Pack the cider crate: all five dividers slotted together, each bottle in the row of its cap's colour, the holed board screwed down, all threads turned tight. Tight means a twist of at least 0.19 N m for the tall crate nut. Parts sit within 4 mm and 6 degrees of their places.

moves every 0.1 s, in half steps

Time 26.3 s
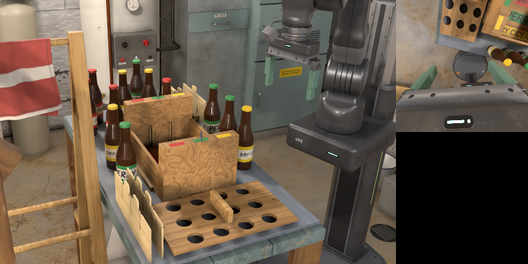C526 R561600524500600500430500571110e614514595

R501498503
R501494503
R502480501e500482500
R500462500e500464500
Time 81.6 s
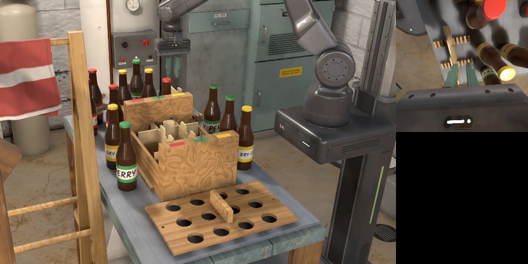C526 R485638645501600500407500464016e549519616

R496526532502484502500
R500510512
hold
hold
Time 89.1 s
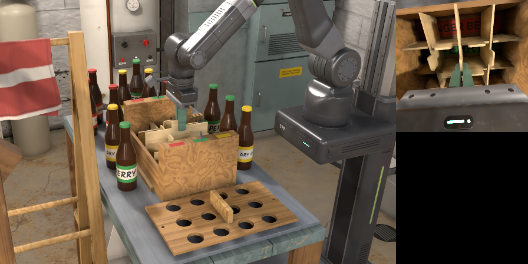C526 R495648562501600500457500590003e555518575

R502544500
R502534500
R502516500
hold
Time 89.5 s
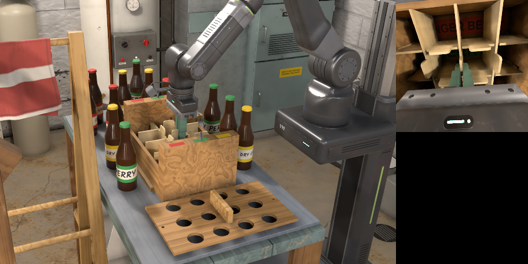C526 R495654562500600500457500590003e551522573

R502502502
hold
R502502502500500500513
hold
hold
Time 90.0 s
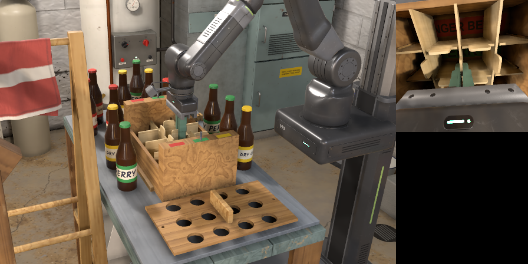C526 R495654562501600500457500590009e551522573

hold
R502494500
R504472501
R506446503500500502532
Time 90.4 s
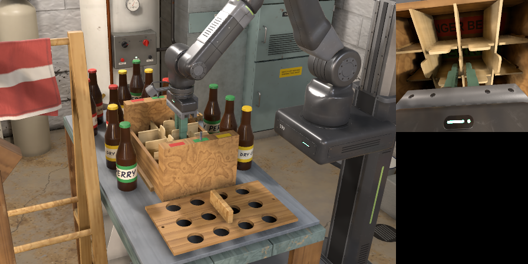C526 R496652562501600500457500590016e552521574

R517422510
R532410518
R553416531
R569430541
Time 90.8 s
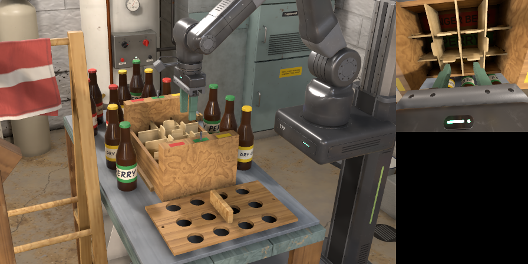C526 R502635566499600500457500590048e566511581

R583448549
R588460551
R590470552
R586478551
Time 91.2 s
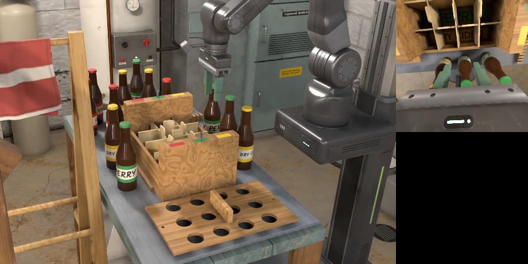C526 R520626577499600500457500590048e585503592

R571486541
R549494528
R525498513
R507500505
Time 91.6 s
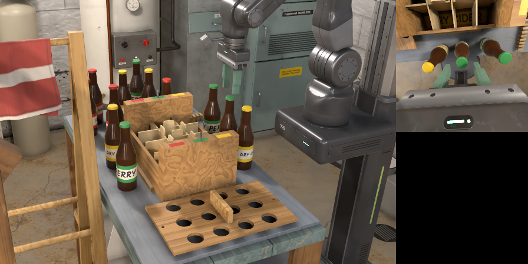C526 R531624583499600500457500590048e596500597

hold
R500500500
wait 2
R500500498
hold
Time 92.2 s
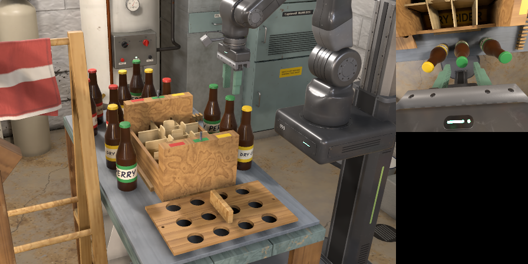C526 R531624583500600500457500590048e596500597

hold
hold
R500518500
R500536500
R498548500
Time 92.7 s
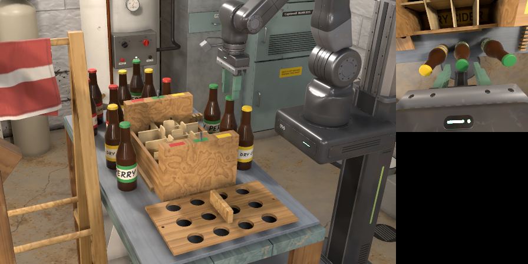C526 R531628583500600500457500590048e592501595

R500548500
R502542500
R502530500
hold
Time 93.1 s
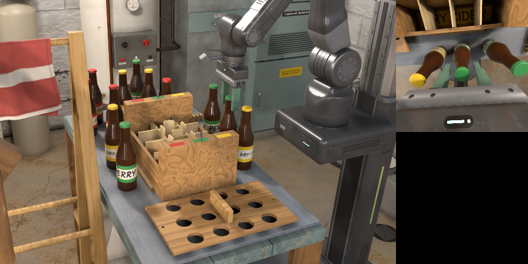C526 R531637583500600500457500590048e584503591

hold
R500500500
R500500500500500500460
R500500500500500500460
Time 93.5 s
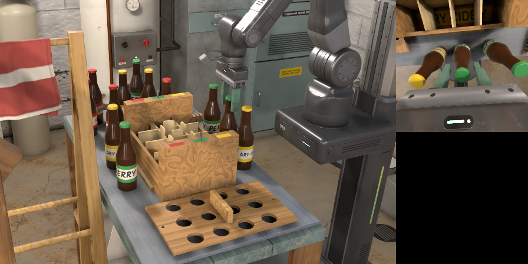C526 R531637583500600500457500590048e584503591

R502498500500500500460
hold
R502500500500500500462
hold
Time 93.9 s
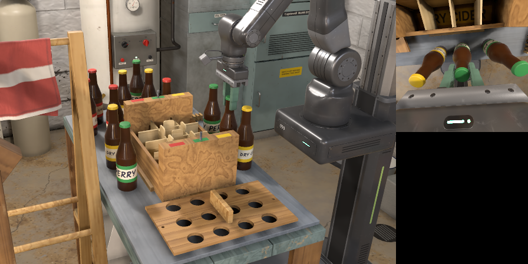C526 R531637583500600500457500590029e584503591

R500490500
R498472500
R495444495
R491418493
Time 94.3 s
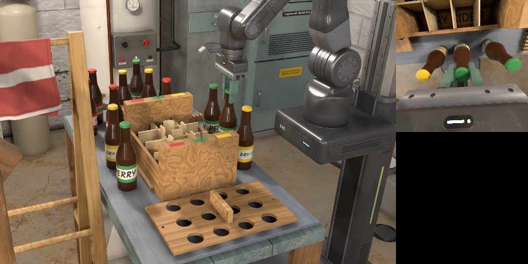C526 R530631583500600500457500591029e588502593

R486402486
R478396481
R468402470
R455412460
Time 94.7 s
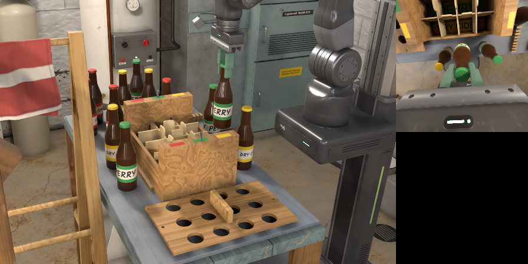C526 R524608577500600500457500590029e599500598

R440426448
R431440441
R425450436
R425456436
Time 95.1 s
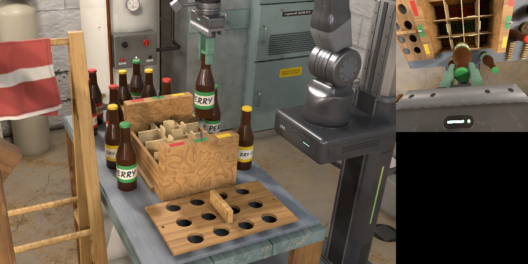C526 R511597566500600500457500590029e591501593

R427476438
R433508441
R451534456
R476544479
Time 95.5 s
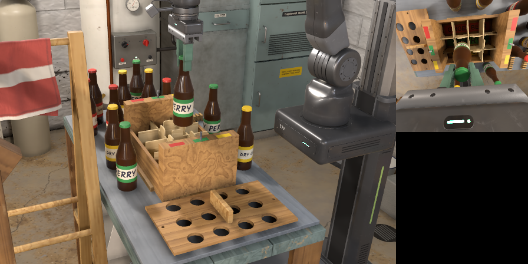C526 R496599553500600500457500590029e578506584

R495532495
R502512502
hold
hold
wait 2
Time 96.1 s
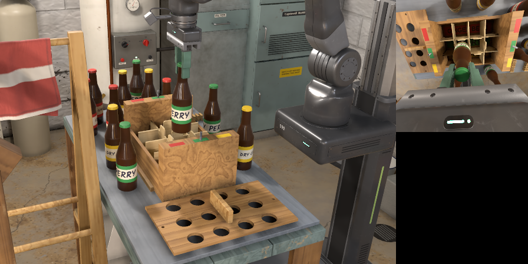C526 R496603553500600500457500590029e576507583

hold
R504496502
hold
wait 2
R502520502
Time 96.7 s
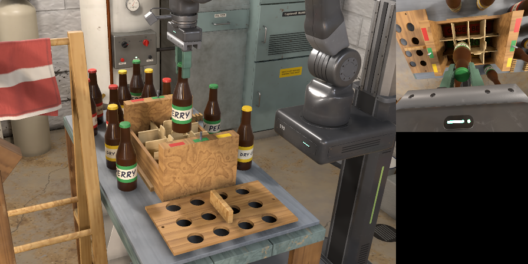C526 R496603553500600500457500590029e576507583

R502546502
R502566500
R504574501
R504580502
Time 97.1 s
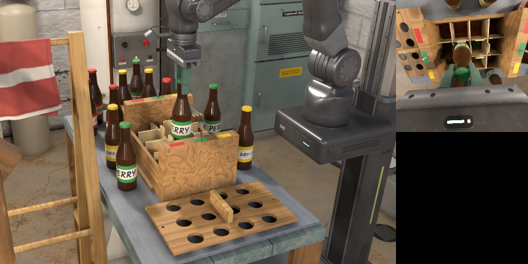C526 R496614553500600500457500590029e571509580

R502578502
R502564502
R504548501
R504534501
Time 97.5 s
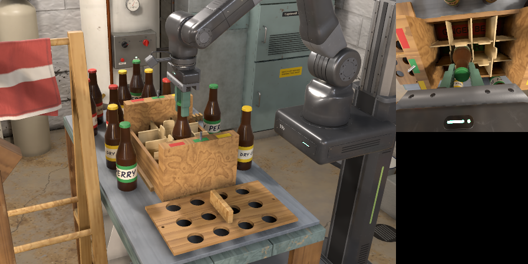C526 R496631553500600500457500590029e564513576

R502522500
R502510502
hold
hold
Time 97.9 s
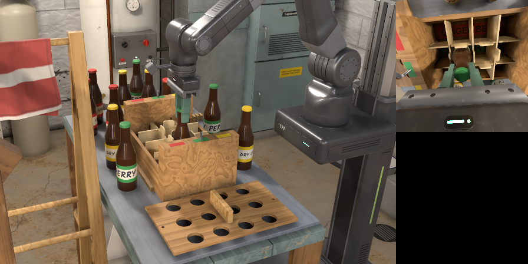C526 R496634553500600500457500590029e563514575

hold
R502500500502500500519
hold
R502500502
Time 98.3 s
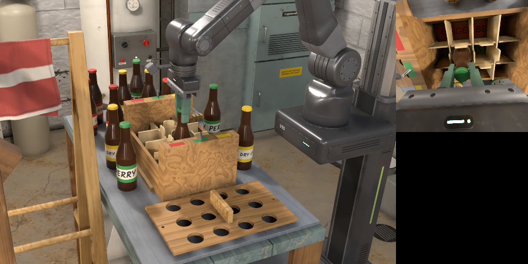C526 R496634553500600500457500590029e562514575

hold
R502500502500500500500
hold
R502486500
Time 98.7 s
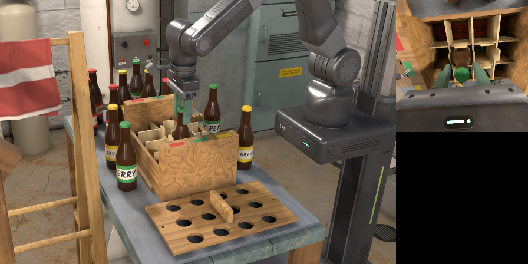C526 R496635554500600500457500590048e562514575

R500464500
R491440495
R475424487
R455432472
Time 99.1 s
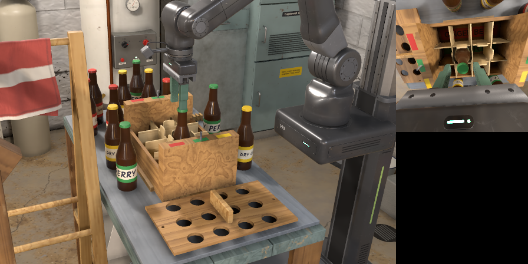C526 R492621551500600500457500590048e566512577

R433462459
R417492451
R412512449
R414518449
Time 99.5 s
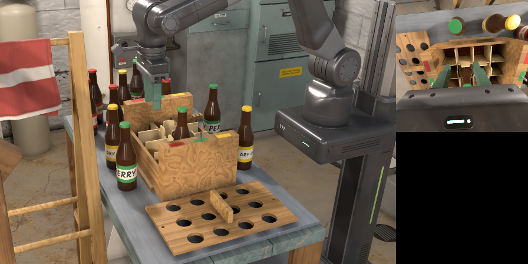C526 R477620542500600500457500590048e555520571

R417520451
R431516459
R449512469
R470506482
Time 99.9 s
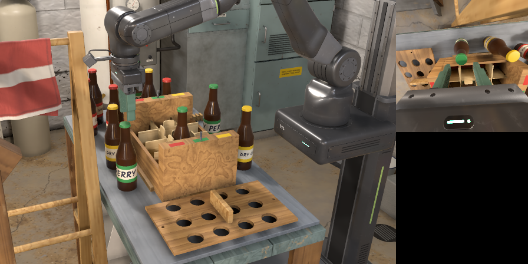C526 R461624533500600500457500590048e543532564

hold
hold
hold
hold
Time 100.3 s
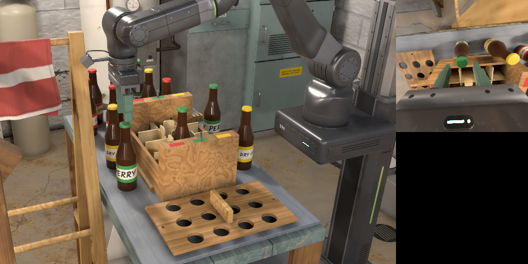C526 R460624532500600500457500590048e542533563

R500518500
R500536500
R502548502
R502546502
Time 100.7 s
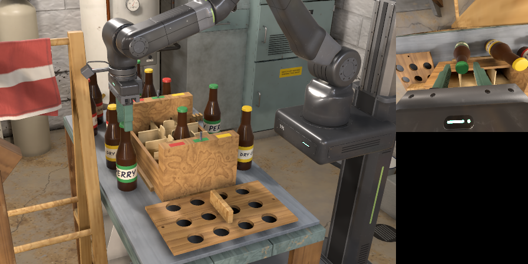C526 R460632532500600500457500590048e540536562

R502540502
R502528500
R502512500
hold
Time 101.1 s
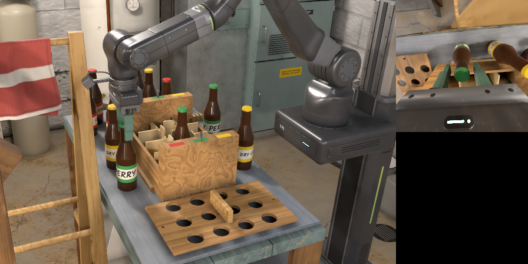C526 R460637532500600500457500590048e539538561

hold
R502500502500500500460
R502500502500500500460
R502498500500500500460
R502498500
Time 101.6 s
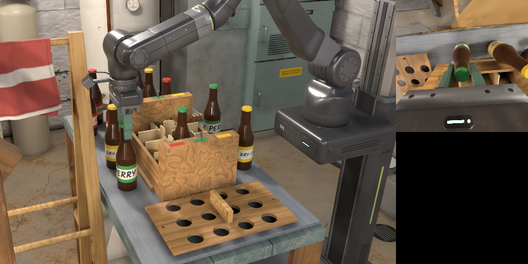C526 R460637532500600500457500590029e539538561

R502498500500500500467
hold
R502496502
R504478502
R506456503
R508424501
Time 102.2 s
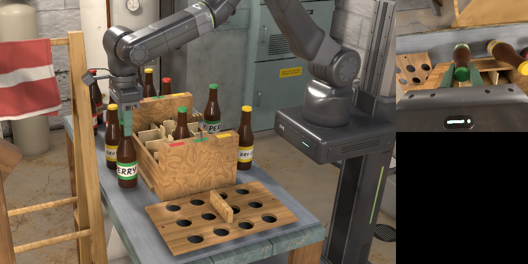C526 R461634532500600500457500590029e540536561

R512402502
R522390503
R533392506
R551398509
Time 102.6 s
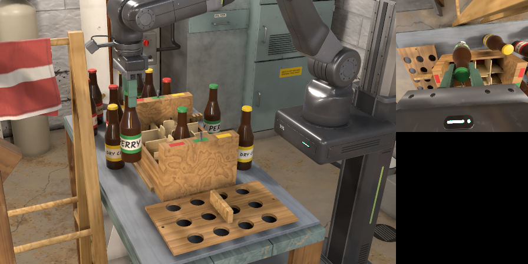C526 R464615533500600500457500590029e548527565

R567408511
R583420513
R589430515
R593434516
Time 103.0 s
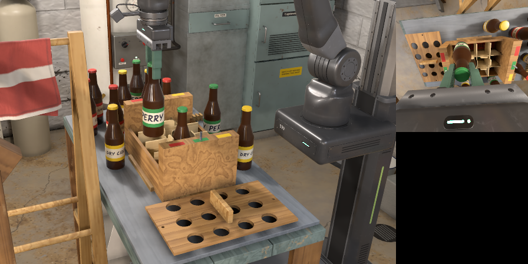C526 R481595535500600500458500591029e564515572

R593438514
R593464514
R587494513
R557522509
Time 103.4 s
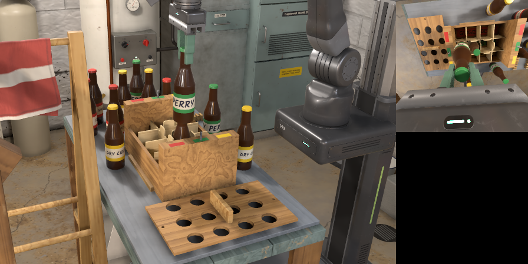C526 R498588538500600500457500591029e580506580

R526534505
R506526503
R502508502
hold
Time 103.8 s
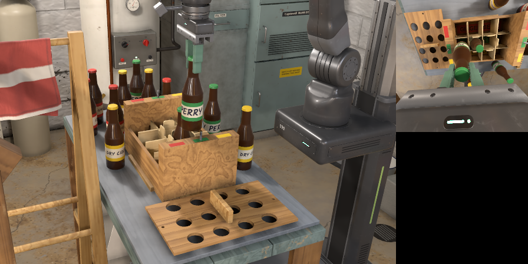C526 R503594538500600500457500590029e581506580

hold
R502518502
R502544502
R502566502
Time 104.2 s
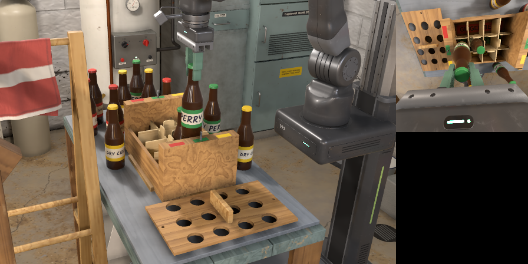C526 R503600539500600500457500590029e579506579

R502576500
R502582500
R504580502
R504578502
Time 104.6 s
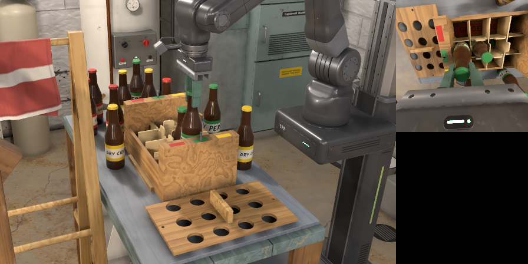C526 R503619539500600500457500590029e574510575

R504576502
R502566502
R502550502
R502534502
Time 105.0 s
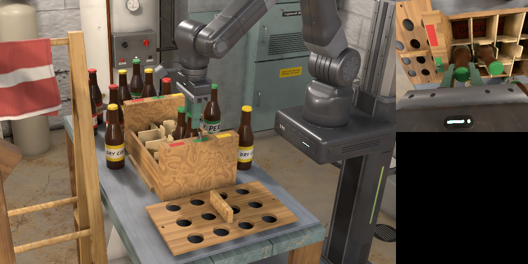C526 R503632539500600500457500590029e568514570

R502520502
R502510502
hold
hold
R502500500500500500519
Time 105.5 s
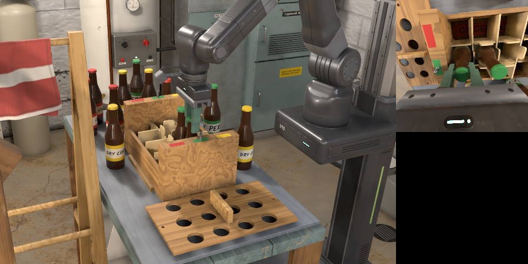C526 R503635539500600500457500590029e566515569

hold
hold
hold
R502498502
hold
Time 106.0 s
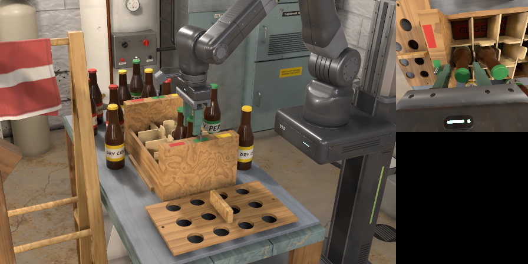C526 R503635538500600500457500590048e566515568

R504484502
R504460502
R513436510
R531420522
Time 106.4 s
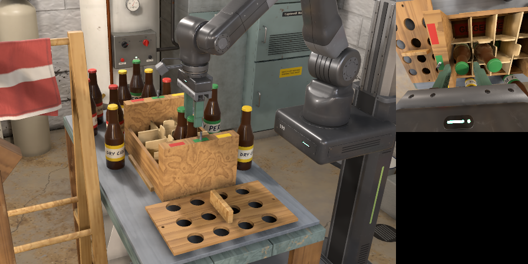C526 R504627539500600500457500590048e570512572

R554432537
R576466552
R587496559
R591512560
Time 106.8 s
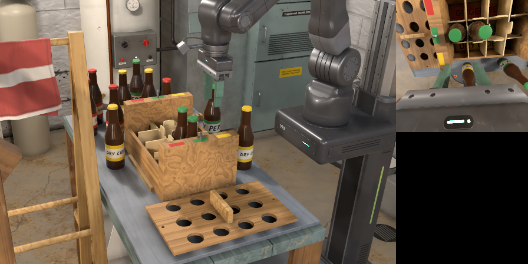C526 R519619549500600500457500590048e584504583

R591518560
R589518560
R578516552
R557512540
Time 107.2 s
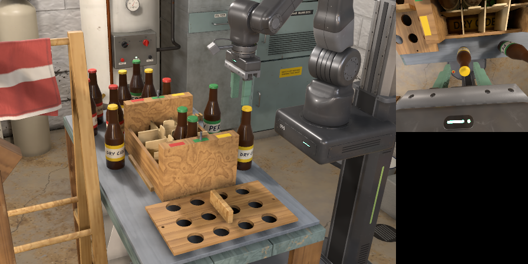C526 R535622560500600500457500591048e597501592

R535508525
hold
R504500502
hold
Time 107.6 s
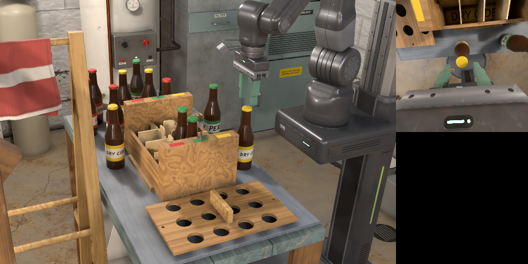C526 R542624564500600500457500590048e600500595

hold
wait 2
R498500500
hold
hold
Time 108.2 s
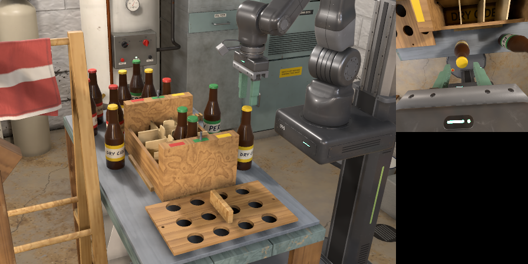C526 R541624564500600500457500590048e599500595

hold
R502518500
R502538500
R500548500
R500548502
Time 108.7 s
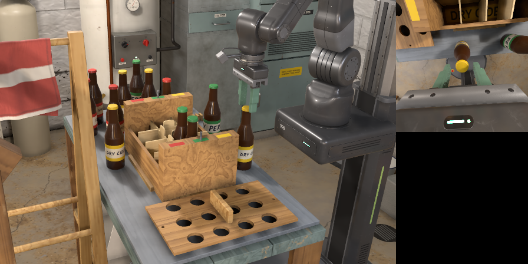C526 R541630564500600500457500590048e595501590

R500540502
R500530500
hold
R502504502
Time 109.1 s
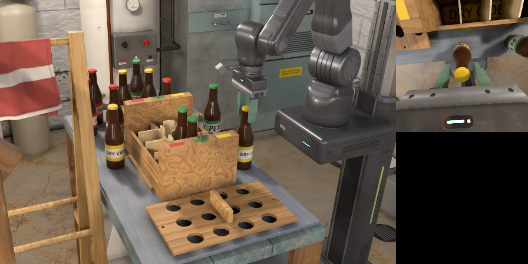C526 R541637564500600500457500590048e590503586

hold
R500500500500500500460
R500500500500500500460
R500500500500500500460
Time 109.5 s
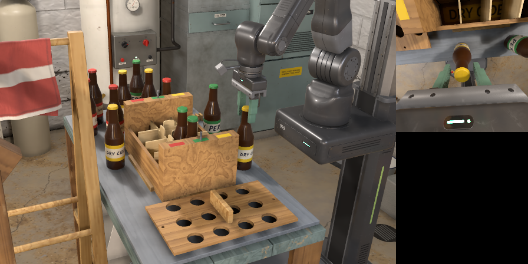C526 R541637564500600500457500590042e589503586

R502498502500500500460
R502498500500500500490
R502498500500500500490
R500488500500500500490
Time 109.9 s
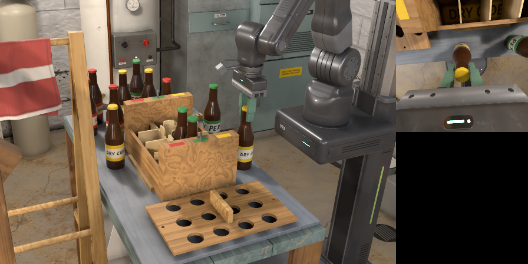C526 R541637564500600500457500590029e590503586

R498468500
R493442495
R487416490
R480400483
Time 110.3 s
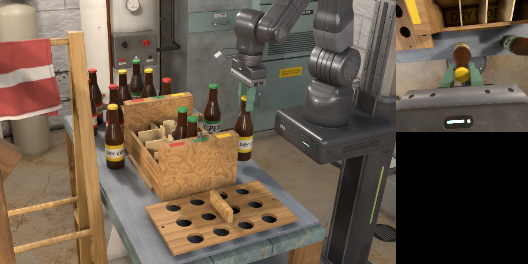C526 R540626563500600501457500590029e596501592

R472394478
R465396471
R462398469
R458400466
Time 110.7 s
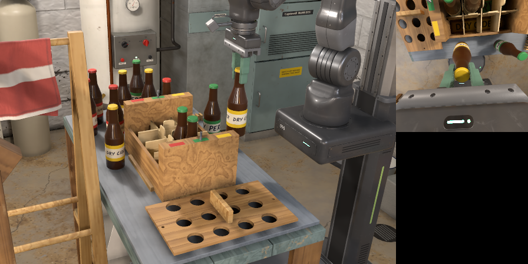C526 R533604557500600501457500590029e602500597

R456402464
R449424459
R442458452
R449494459
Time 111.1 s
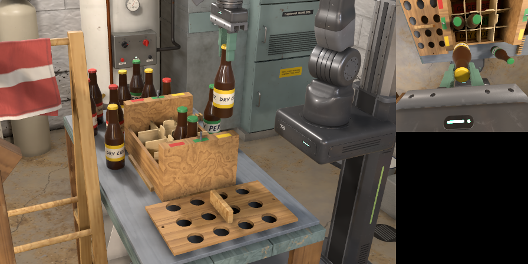C526 R522589549500600500457500590029e597500593

R471524478
R493530495
R502516500
hold
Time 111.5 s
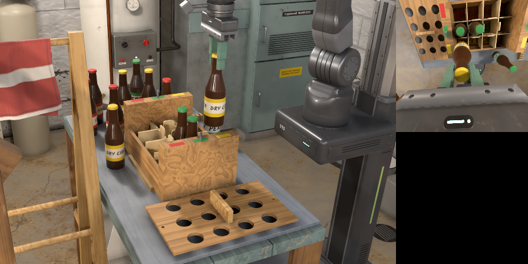C526 R518594545500600500457500590029e593502589

hold
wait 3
R504496502
hold
hold
